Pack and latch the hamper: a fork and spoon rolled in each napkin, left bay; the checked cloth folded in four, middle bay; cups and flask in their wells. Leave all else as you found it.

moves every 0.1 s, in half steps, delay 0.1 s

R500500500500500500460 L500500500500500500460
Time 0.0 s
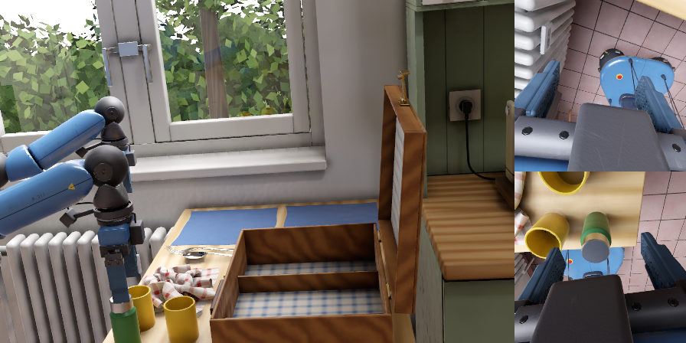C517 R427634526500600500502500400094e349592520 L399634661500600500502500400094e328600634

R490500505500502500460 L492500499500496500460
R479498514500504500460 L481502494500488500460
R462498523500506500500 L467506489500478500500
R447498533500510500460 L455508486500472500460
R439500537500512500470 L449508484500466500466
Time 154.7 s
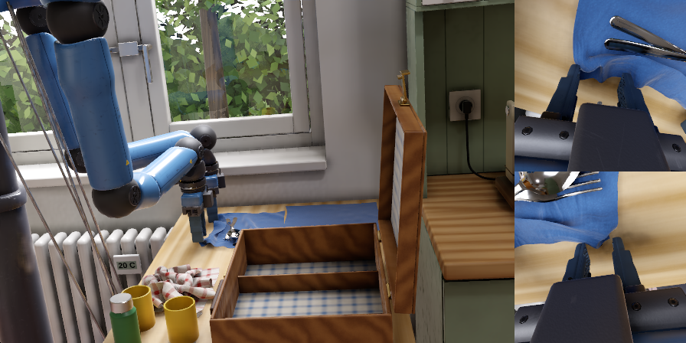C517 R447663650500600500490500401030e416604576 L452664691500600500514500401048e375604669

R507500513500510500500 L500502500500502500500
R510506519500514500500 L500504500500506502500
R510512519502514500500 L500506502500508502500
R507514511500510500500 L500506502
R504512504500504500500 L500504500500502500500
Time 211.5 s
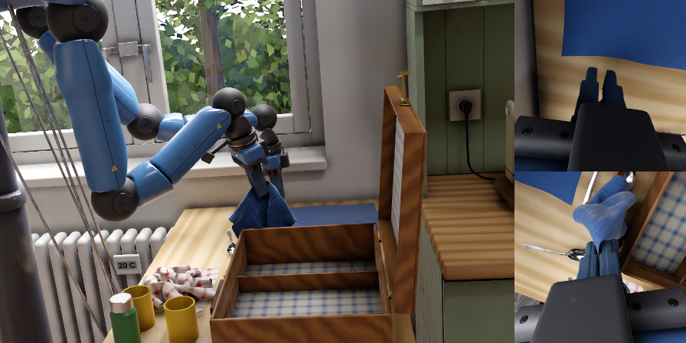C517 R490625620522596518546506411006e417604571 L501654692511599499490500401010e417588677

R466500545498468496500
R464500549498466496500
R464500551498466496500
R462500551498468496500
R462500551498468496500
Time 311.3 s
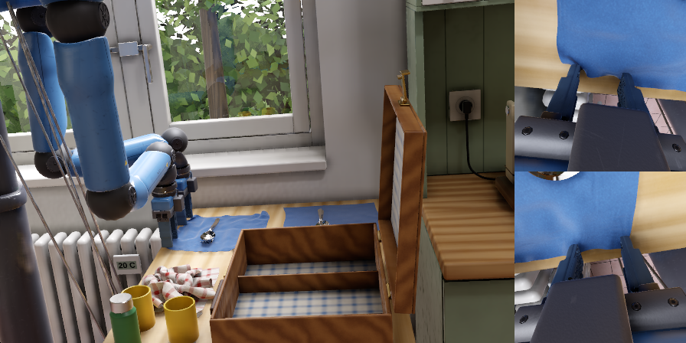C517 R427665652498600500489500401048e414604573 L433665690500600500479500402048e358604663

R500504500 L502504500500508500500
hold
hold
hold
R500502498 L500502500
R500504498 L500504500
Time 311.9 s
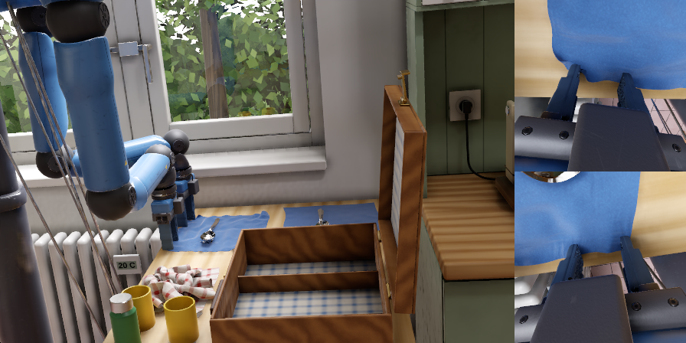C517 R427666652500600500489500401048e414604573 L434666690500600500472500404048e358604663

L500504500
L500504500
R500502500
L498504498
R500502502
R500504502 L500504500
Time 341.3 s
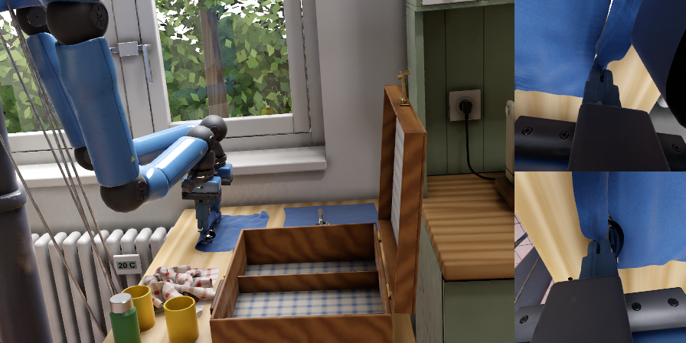C517 R449657654492600501599508489002e420603581 L455657683491600501401491510002e382603669

R508500499500500506500 L512502499500500504500
R512500499501498508500 L516504497500500506500
R514502499501498510500 L520506496501500508500
R516502497501500510500 L522506498501500510500
R518502497501500510500 L522508498501500510500
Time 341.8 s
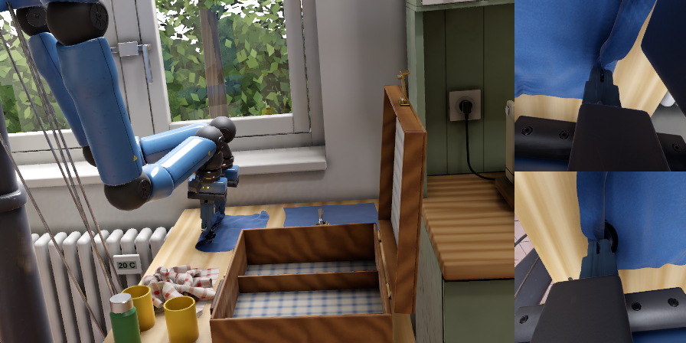C517 R452657653485599501598515490002e421603583 L459658682486599501402485510002e388602669

R518504499501500508500 L522510496501500508500
R516506499501500508500 L520512498502500506500
R514508499500500506500 L518514499502500506500
R514508499500500506500 L516516499500500506500
R512506499500500504500 L512512499500500506500
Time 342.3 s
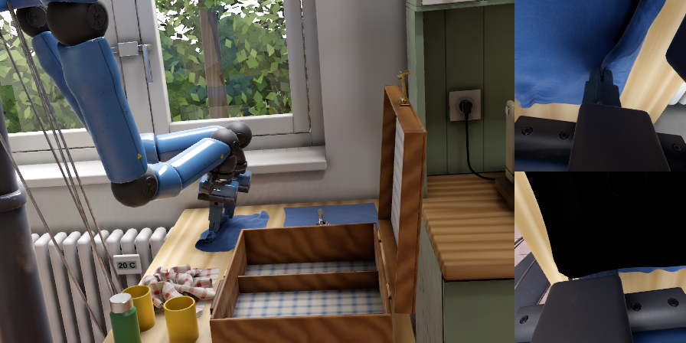C517 R457658653478597502597522490002e424602585 L465661682478598503403478510002e398598670

R508506499500500502500 L508508499
R502504498500500502500
hold
hold
hold
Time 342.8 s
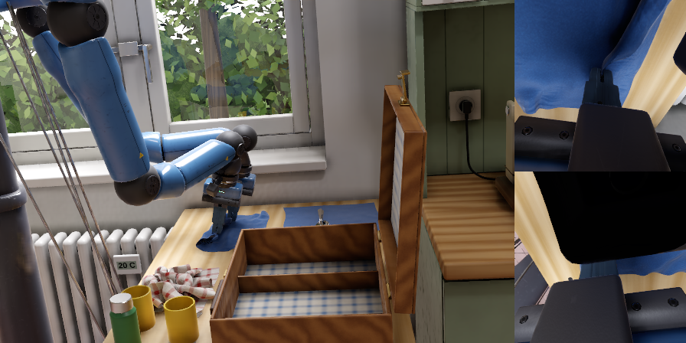C517 R458660653475597502596525490002e426602586 L466663682476597503403476510002e401597670

R500500500500500500510 L500500500500500500510
hold
hold
hold
hold
hold
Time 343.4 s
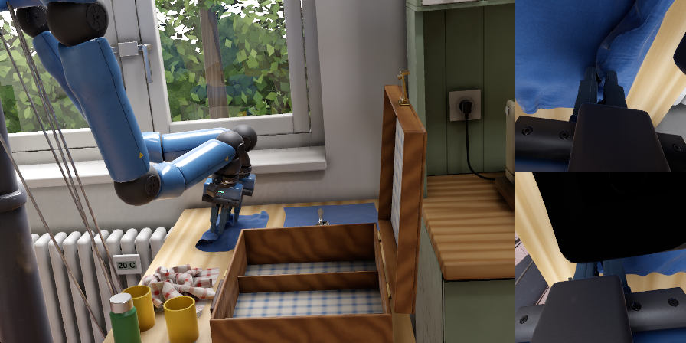C517 R458660653475597502596525490012e426602586 L466663682476597503403476510012e401597670

hold
R504500500500500498500 L502500498
R506500501 L506502498498500498500
R510500501500500496500 L510504499498500496500
R514500499501500494500 L512504499500500496500
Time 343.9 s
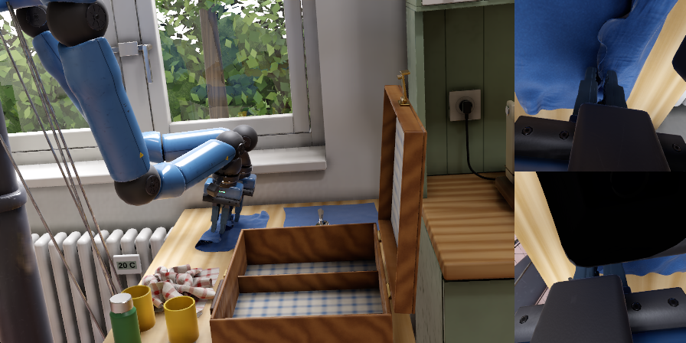C517 R459660653477597502597524490012e426602587 L467663681477597502403477510012e402597670

R514502499501500492500 L514502499500500494500
R514504497499500492500 L512500499499500492500
R512504497497500492500 L512500499499500492500
R512504497499500492500 L512500499499500492500
R510504499500500494500 L508500499500500494500
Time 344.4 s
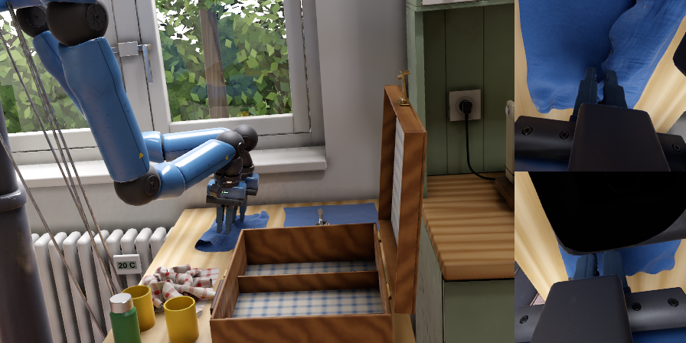C517 R463660652484599502598516490012e426602586 L471664681483599501402483510012e402597670

R508504499500500496500 L504500500500500496500
hold
hold
hold
R508494495500500498524 L508490503500500496524
R517488493500502494500 L518484504500500494500
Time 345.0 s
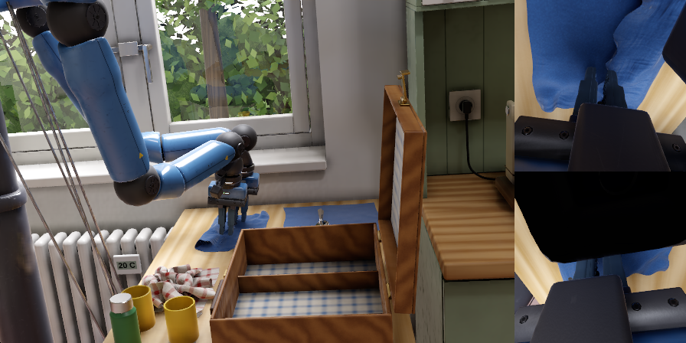C517 R464661652486599502598514490012e426602586 L472664681486599501402486510012e401597670

R531486487497502490500 L531482507499500490500
R543490482497500488500 L541484513499500488500
R549496482499500486500 L548490516499500486500
R550502480499500486500 L550498518499500486500
R547510480499500490500 L546504516499500490500
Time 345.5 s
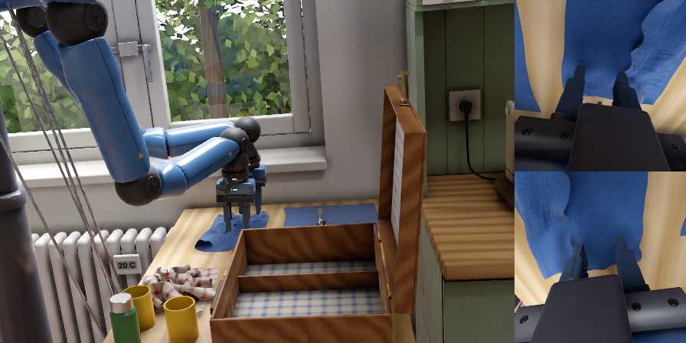C517 R473659648495600501599505489036e427602586 L481660684495600500401495510036e405595672

R541516485500500494500 L541508511500500494500
R529518490 L529512506
R516516495 L514514503
R506508498 L506508500
hold
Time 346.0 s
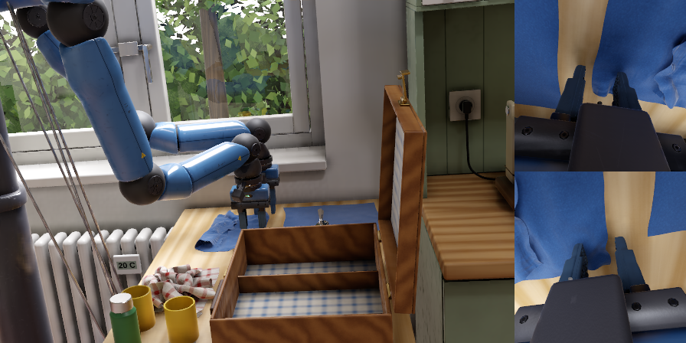C517 R483663645500600500599500489036e429602586 L490663686500600500401500510036e412591674

hold
hold
R500502502 L498502498
R500506504 L498504494502500500500
R500510504 L497508492
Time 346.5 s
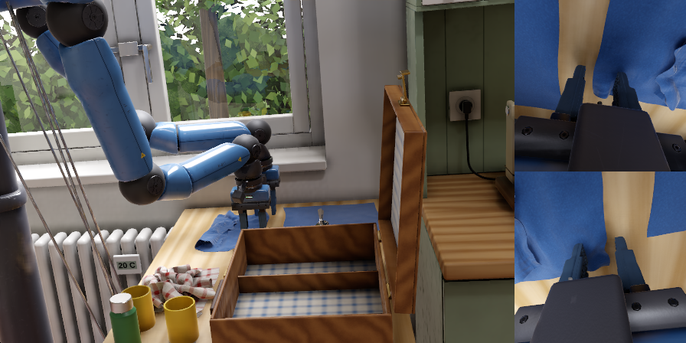C517 R483663645500600500599500489036e429602586 L490663686500600500401500510036e412591673

R500512502 L497512492
R498510500 L498512496
R498506500 L498508498
hold
hold
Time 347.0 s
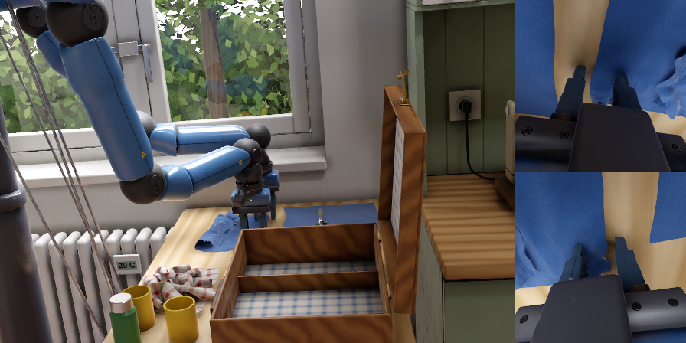C517 R483666645500600500599500489036e429602586 L490666685500600501401500510036e412591673

hold
R500500500 L500500500
R500502500 L500502500
L500504500
R500502500
R500502500 L500502500
R500502500 L500502500
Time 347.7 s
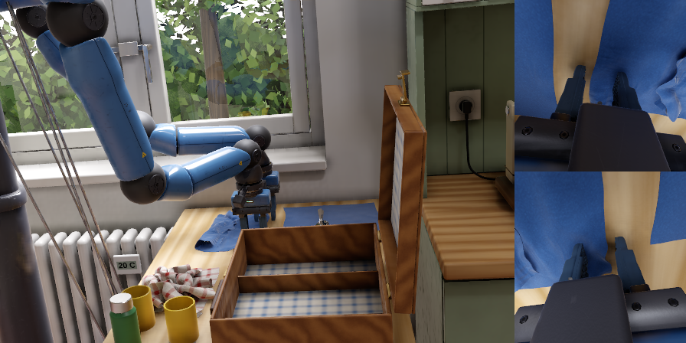C517 R483666645500600500599500489036e429602586 L490667685500600500401500510036e412591673

R500502500 L498504500
hold
R500504500
hold
hold
R500504500500500500497 L500504500500500500497
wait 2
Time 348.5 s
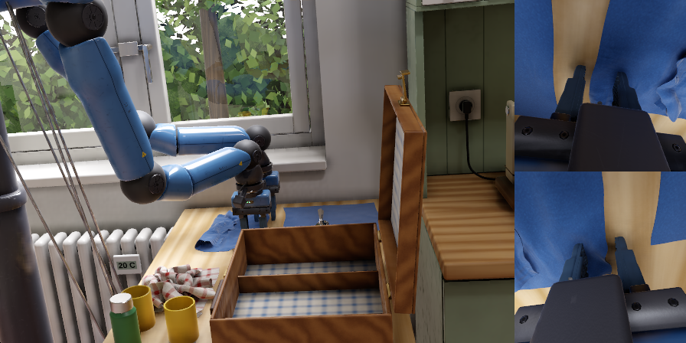C517 R483667645500600500599500489036e429601586 L490667685500600501401500510036e412591673

R500502500500500500497
hold
R502504500500500498497
hold
R500504500500500500497
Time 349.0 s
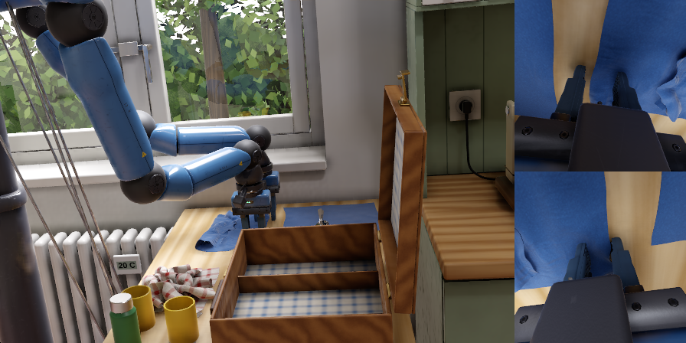C517 R483667645500600500599500489028e429601586 L490667685500600500401500510036e412591673

L500504500500500500497
R502504500500500500497
L500504500500500500497
R502504498500500500497
L500504500500500500497
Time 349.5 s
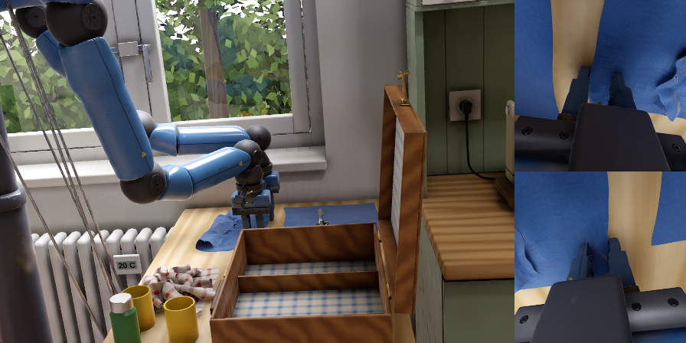C517 R483667645500600500599500489023e429601587 L489667685500600500401500510027e412591673

R502506500500500498497 L500506500
L502506500500500498497
R500506498500500500497
L500508500500500500497
R502506500498500500497
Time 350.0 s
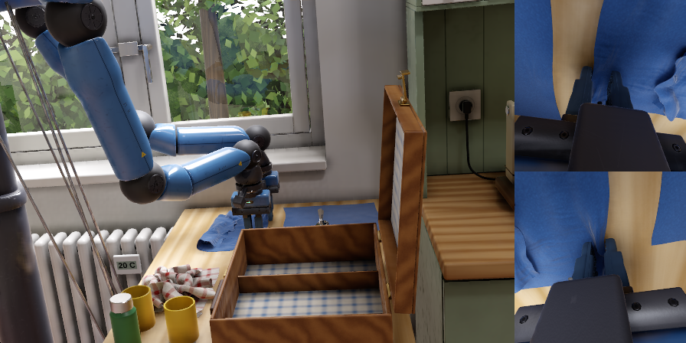C517 R483667645500600500599500489014e429601586 L489667685500600500401500511022e412591673

L502506500500500500497
R502506500500500500497
L502506502500500500497
R502506498500500498497
L502506500500500498497
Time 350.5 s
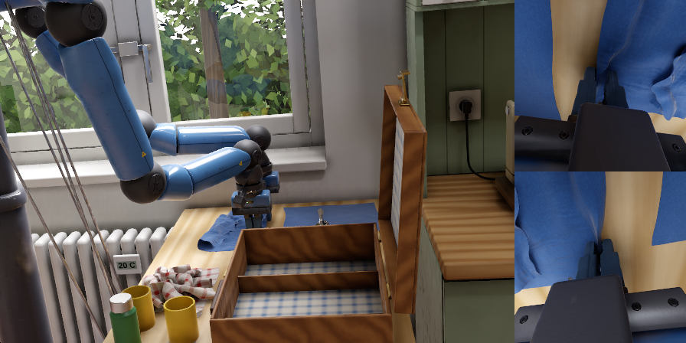C517 R483667645500600500599500490008e430601587 L489667685500600500401500511014e413591673

hold
L500506500500500500497
hold
L502506500500500500497
hold
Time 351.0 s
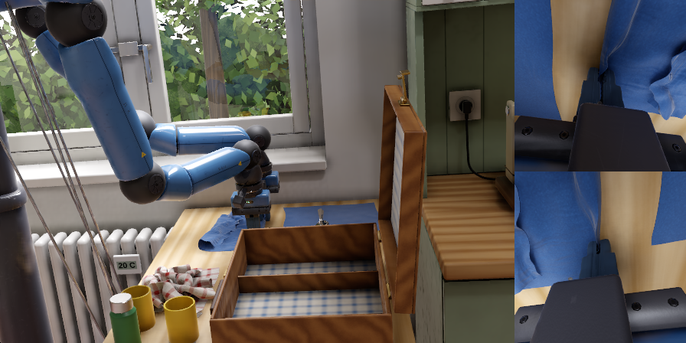C517 R483667645500600500599500490002e429602586 L489667685500600500401500511007e412591673

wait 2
L500506500
R500508500
L498506500
R498506500
L496508500
R498506498
R496506498 L494508500
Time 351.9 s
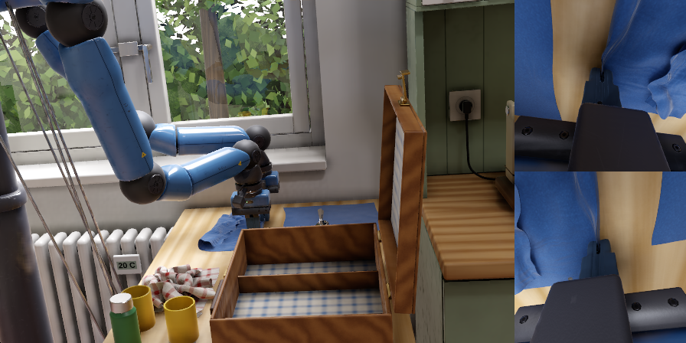C517 R483667645501600500599499489002e429602586 L489667685500600500401500511002e412591673

hold
R496506500 L494508500
R494508500 L494508500
hold
R496506498 L494508500
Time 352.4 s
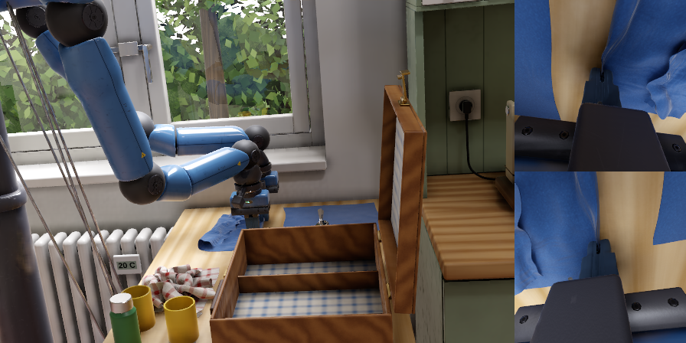C517 R482667645501600500599499489002e429602586 L489667685501600500401501511002e411592673

R496506498 L492508501
R496506500
R494508500 L494508500
hold
R496506498 L494508500
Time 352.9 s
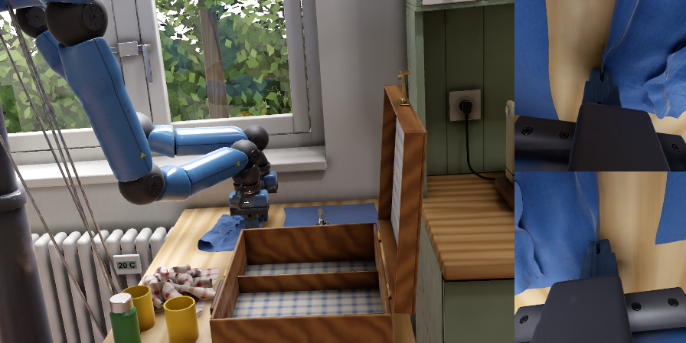C517 R481667646501600500599499490002e428602586 L488667685501600500401501511002e411592673

R496506498
R496508500 L494508502
R496508500 L492508501
hold
R494506499 L494508500
